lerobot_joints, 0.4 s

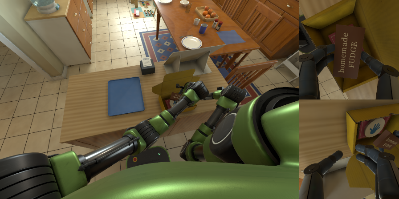R joints 49 -4 128 4 -90 -130, 401 -460 969, 45 30 -84, -11 95 28, 27, tips 0 -22 145, 12 22 146, -12 22 146. L joints -63 38 64 -34 -76 -150, 446 -300 944, 13 24 -96, 88 -47 0, 49, tips 0 30 145, 12 -36 147, -12 -37 146. Torso joints 653. Base. Head -12 61. Camera 96 -16 1640, 47 -10 -88, -20 -98 0
{"right_j1.pos": 48.5, "right_j2.pos": -3.9, "right_j3.pos": 127.8, "right_j4.pos": 3.6, "right_j5.pos": -89.5, "right_j6.pos": -130.1, "right_grip.pos": 22, "right_thumb_x.pos": 0.0, "right_thumb_y.pos": -22.5, "right_thumb_z.pos": 145.0, "right_index_x.pos": 11.5, "right_index_y.pos": 21.9, "right_index_z.pos": 146.5, "right_middle_x.pos": -11.5, "right_middle_y.pos": 22.2, "right_middle_z.pos": 146.5, "left_j1.pos": -63.2, "left_j2.pos": 38.4, "left_j3.pos": 63.6, "left_j4.pos": -34.1, "left_j5.pos": -76.0, "left_j6.pos": -149.9, "left_grip.pos": 39, "left_thumb_x.pos": 0.0, "left_thumb_y.pos": 30.4, "left_thumb_z.pos": 144.6, "left_index_x.pos": 11.5, "left_index_y.pos": -35.6, "left_index_z.pos": 146.5, "left_middle_x.pos": -11.5, "left_middle_y.pos": -36.8, "left_middle_z.pos": 146.5, "t1.pos": 653.0, "forward.pos": 0.0, "left.pos": 0.0, "turn_left.pos": 0.0, "pan.pos": -11.8, "tilt.pos": 61.2}

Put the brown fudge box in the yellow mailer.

{"right_j1.pos": 48.6, "right_j2.pos": -3.9, "right_j3.pos": 127.8, "right_j4.pos": 3.6, "right_j5.pos": -89.5, "right_j6.pos": -130.1, "right_grip.pos": 22, "right_thumb_x.pos": 0.0, "right_thumb_y.pos": -22.2, "right_thumb_z.pos": 144.8, "right_index_x.pos": 11.5, "right_index_y.pos": 22.2, "right_index_z.pos": 145.9, "right_middle_x.pos": -11.5, "right_middle_y.pos": 22.0, "right_middle_z.pos": 146.4, "left_j1.pos": -63.2, "left_j2.pos": 38.2, "left_j3.pos": 60.5, "left_j4.pos": -34.6, "left_j5.pos": -73.2, "left_j6.pos": -147.9, "left_grip.pos": 27, "left_thumb_x.pos": 0.0, "left_thumb_y.pos": 13.2, "left_thumb_z.pos": 139.9, "left_index_x.pos": 11.5, "left_index_y.pos": -12.0, "left_index_z.pos": 140.7, "left_middle_x.pos": -11.5, "left_middle_y.pos": -29.2, "left_middle_z.pos": 145.8, "t1.pos": 653.0, "forward.pos": 0.1, "left.pos": 0.0, "turn_left.pos": 0.0, "pan.pos": -12.0, "tilt.pos": 61.2}
